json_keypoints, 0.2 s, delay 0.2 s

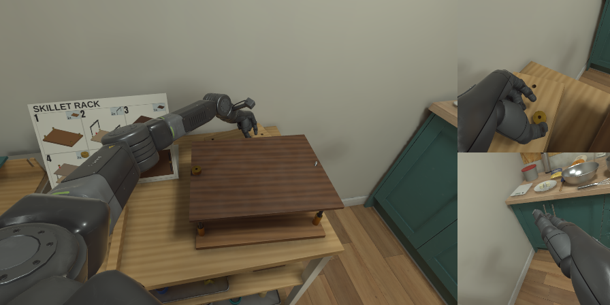R 506 -234 782, 58 58 -57, 70 -71 0, 30, tips 56 104 74, 26 144 97, 5 153 102, -18 145 97, -40 122 85. L 672 317 600, 6 -42 -91, -99 -14 0, 24, tips 15 -19 125, 15 -74 126, 7 -43 74, -10 -40 66, -21 -39 60. Base. Head 32 43. Camera 64 44 1130, 62 39 -68, 53 -85 0
{"right": {"points": [436.8, -303.0, 850.8, 488.9, -216.0, 782.0, 524.0, -251.4, 781.9], "thumb": [55.9, 103.7, 74.3], "index": [26.3, 143.8, 97.0], "middle": [4.5, 153.4, 101.9], "ring": [-17.6, 145.1, 97.1], "little": [-39.9, 122.5, 85.3]}, "left": {"points": [665.3, 367.1, 708.9, 650.3, 313.9, 600.1, 694.3, 320.0, 600.1], "thumb": [15.3, -19.2, 124.7], "index": [15.1, -73.9, 125.6], "middle": [6.5, -43.5, 74.4], "ring": [-9.8, -40.0, 66.1], "little": [-20.9, -39.2, 59.8]}, "base": [0.0, 0.0, 0.000], "head": [0.560, 0.747]}

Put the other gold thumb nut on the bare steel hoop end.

{"right": {"points": [436.7, -302.9, 850.8, 488.8, -215.8, 782.0, 523.9, -251.2, 781.9], "thumb": [55.9, 103.8, 74.2], "index": [25.9, 144.0, 96.5], "middle": [4.5, 153.0, 102.2], "ring": [-17.6, 145.3, 96.6], "little": [-39.9, 122.0, 85.7]}, "left": {"points": [663.4, 368.3, 708.5, 648.3, 315.2, 599.6, 692.6, 321.3, 599.6], "thumb": [15.2, -19.3, 124.7], "index": [15.2, -73.4, 125.6], "middle": [6.5, -43.6, 74.6], "ring": [-9.9, -40.2, 65.4], "little": [-20.6, -39.3, 59.9]}, "base": [0.1, -0.1, 0.000]}
